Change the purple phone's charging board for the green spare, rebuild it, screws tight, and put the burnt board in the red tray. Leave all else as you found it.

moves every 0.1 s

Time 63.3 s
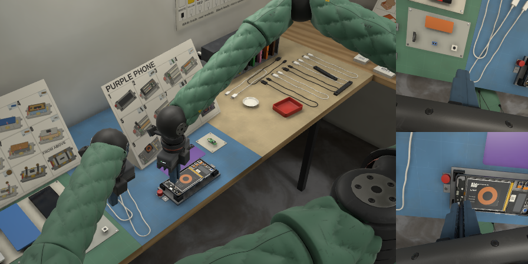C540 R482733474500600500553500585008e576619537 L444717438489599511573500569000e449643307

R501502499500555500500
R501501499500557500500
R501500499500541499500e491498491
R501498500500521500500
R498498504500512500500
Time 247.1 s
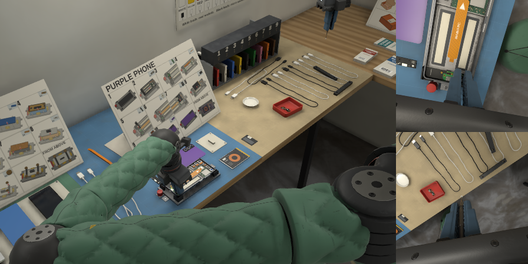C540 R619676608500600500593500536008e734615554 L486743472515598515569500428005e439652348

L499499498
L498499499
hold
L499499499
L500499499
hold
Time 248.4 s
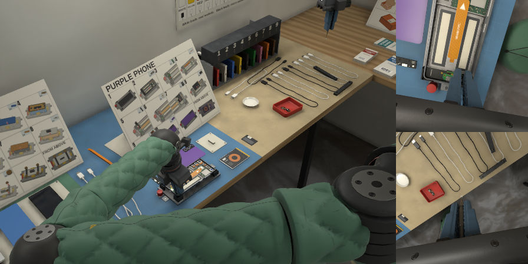C540 R619676608500600500593500536008e735615554 L485743472515598515569500428005e439652349

hold
L500499499500500500500
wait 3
L500499499500500500510
L500499499500500500507
hold
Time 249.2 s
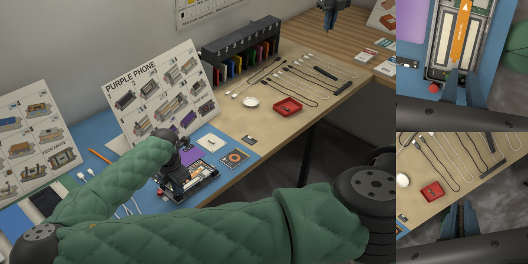C540 R619676608500600500593500536008e734615554 L485743472515598514569500428012e439652349

L502499496
hold
L501499497
hold
hold
hold
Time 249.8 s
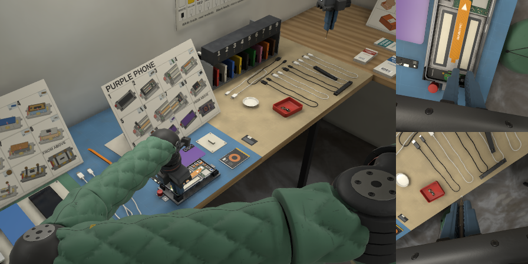C540 R619676608500600500593500536008e735615554 L485743472514598515570501428011e439652349

L500497498
L500494498
L500490498
L501486499499500500512
L502482501498500501500
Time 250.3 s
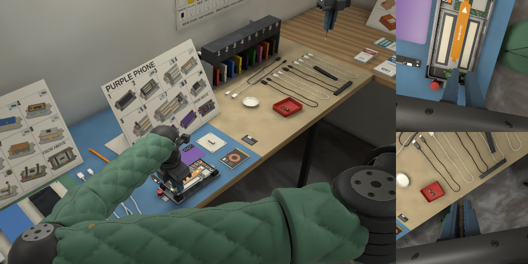C540 R619676608500600500593500536008e735615554 L485740472514598515570500428012e439652348

L504488506496500504500
L506493516492500508500
L508497522490500510500
L509499522491500509500
L510502517494500506500e501497543
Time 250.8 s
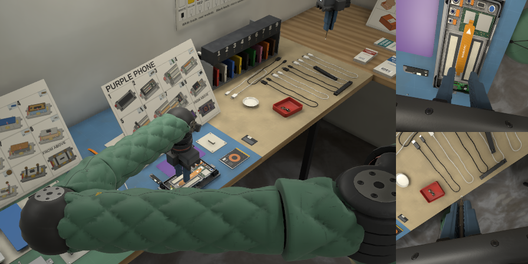C540 R619677609500600499593500536008e734615554 L489737481501600501570500428023e438649367

L511503515
L510503511
L506502505
hold
hold
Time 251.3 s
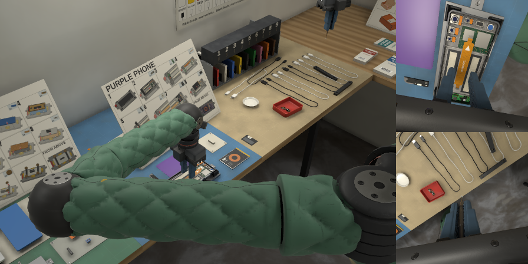C540 R619676608500600500593500536008e734615554 L492739486500600500569500428023e439649376

hold
hold
hold
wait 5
L499504498502500498500
L499509497504500496500
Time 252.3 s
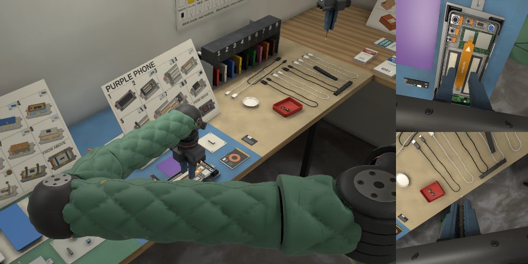C540 R619676608500600500593500536008e734615554 L492740486502600501570500428023e439650375

L498509496
L499506497502500498500
L500504499
L500504499
hold
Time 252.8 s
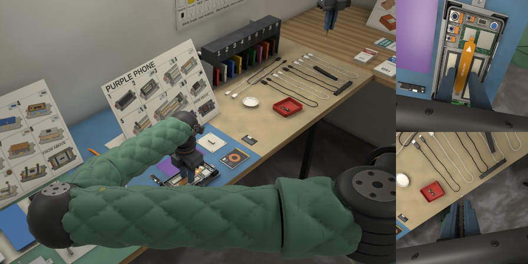C540 R619676608500600500593500536008e734615554 L492743485504600504570500428023e439653373

hold
L500499498500500500497
L500499498500500500496
hold
L500499499500500500497
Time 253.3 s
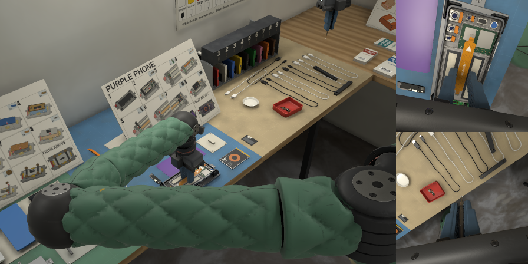C540 R619676608500600500593500536008e734615554 L492744485504600504570500428016e439653372

hold
L500499499500500500497
hold
hold
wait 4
L500497499
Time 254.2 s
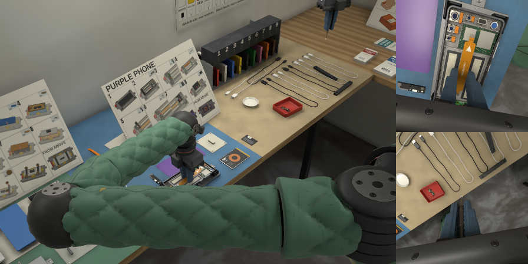C540 R619676608500600500593500536008e734615554 L492744485504600503570500428015e439653373

L500495498
L498495497499500502500
L496495496498500503497
L496496495498501503500
L497498495
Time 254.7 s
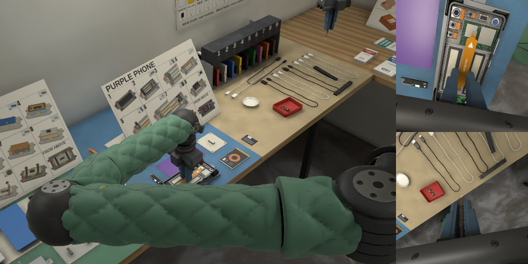C540 R619676608500600500593500536008e734615554 L490742484501600501569500428011e439651373

L499499497499500500497
hold
L500499499500500500497
hold
L500499499500500500524
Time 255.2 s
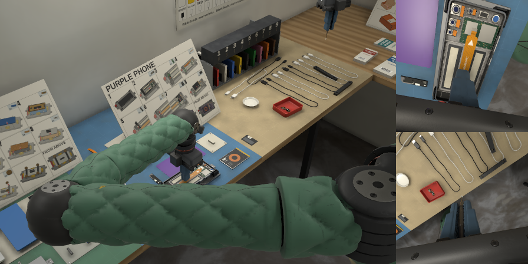C540 R619676608500600500593500536008e734615554 L490742484501600501569500428000e439651373

L502498501
L505497503501500499500
L508496505
L509496506502500499500
L507496505
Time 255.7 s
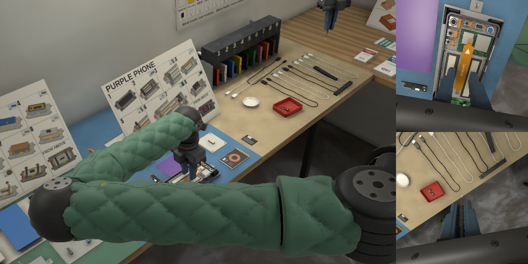C540 R619676608500600500593500536008e734615554 L493741486502600502569500428024e439652375

L503498502
hold
hold
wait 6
L502502499500499499497
L503504500
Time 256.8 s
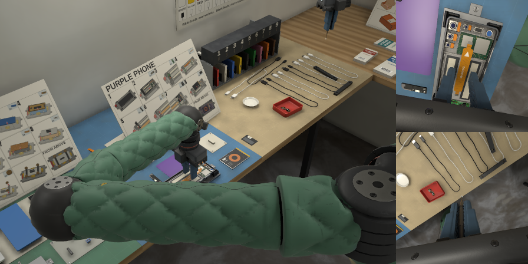C540 R619676608500600500593500536008e734615554 L494741487503600502570500428024e439652376

L502505500
L500503500
L500503499
L500502498
L500501498
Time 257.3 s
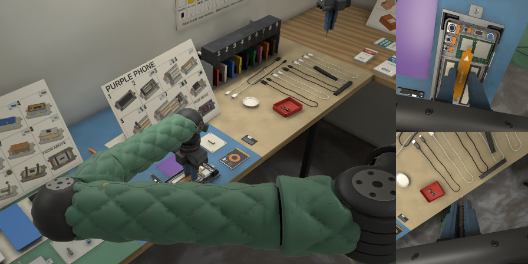C540 R619676608500600500593500536008e734615554 L494744487503600502570500428021e439653377

hold
L500500499500500500497
hold
L500500498500500500497
hold
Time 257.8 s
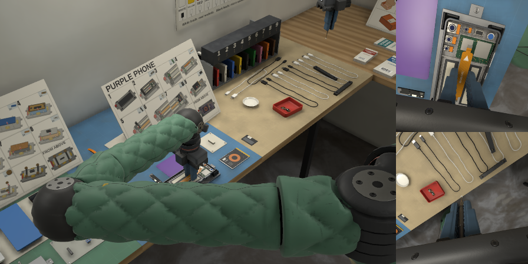C540 R619676608500600500593500536008e734615554 L494744488503600502570500428016e439654377

L501500498500500500497
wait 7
L500498498
L500496498
L500495499
L500495499
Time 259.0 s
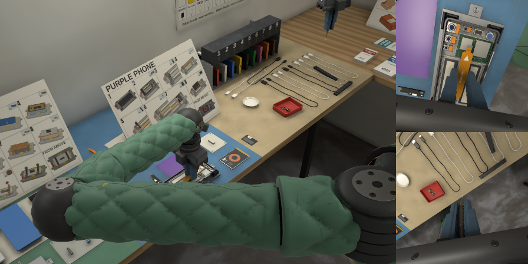C540 R619676608500600500593500536008e734615554 L494743487503600502570500428015e439653377

L499495497500500501500
L497496496499500502500
L495497495498501502500
L494498494498501502500
L493499493
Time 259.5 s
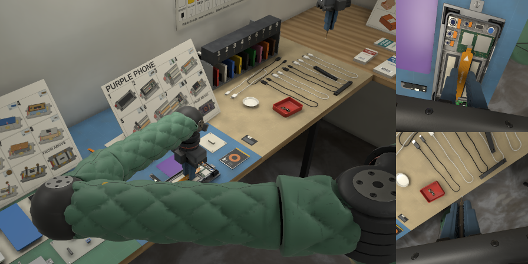C540 R619676608500600500593500536008e734615554 L493742486500600500569500428015e439652376

L494500494
L497500496
L499500498
hold
hold
hold
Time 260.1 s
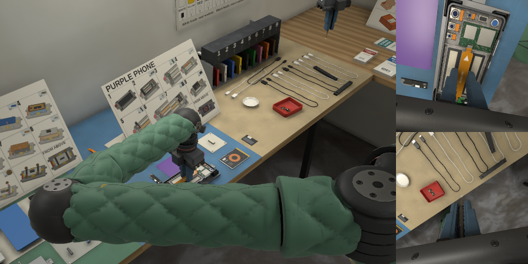C540 R619676608500600500593500536008e734615554 L491742485500600500569500428015e439652375

hold
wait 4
L500500498
L500501498e501500507
L500502498
L500501499
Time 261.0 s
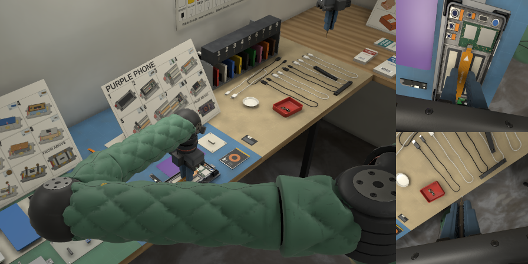C540 R619676608500600500593500536008e734615554 L491743485500600500569500428015e439651375

L500501499
L500501499500500500506
hold
hold
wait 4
L500496498
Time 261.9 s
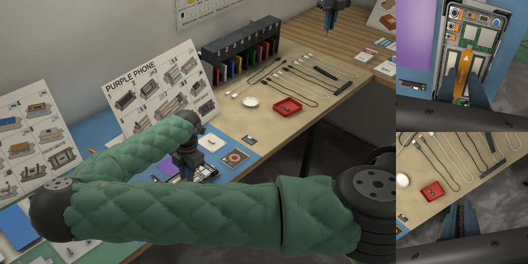C540 R619676608500600500593500536008e734615554 L491744485500600500569500428021e439652375

L500494498
L500491499
L500491499
L500493499
hold
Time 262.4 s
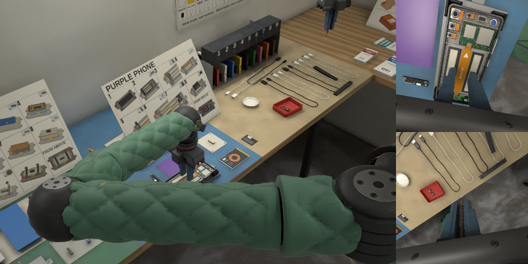C540 R619676608500600500593500536008e734615554 L491740485500600500569500428021e439651375

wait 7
L500499498500500500479
L499500498
hold
L499500498
L500502498
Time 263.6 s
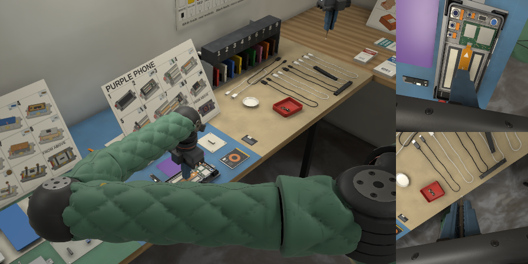C540 R619676608500600500593500536008e734615554 L491741484500600499569500428000e439651374

L500505498
L500505499
L500504499
L500502499
L500501498
